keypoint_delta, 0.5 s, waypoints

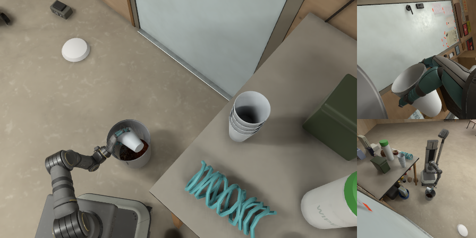R -262 1505 508, 78 46 43, 22 -84 50, 79, tips 12 -12 103, 18 81 105, 4 78 106. Camera 1879, 0 93 37, 100 0 0

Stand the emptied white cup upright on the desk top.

R531470452462463602495480500t502517504i500490501m500491500
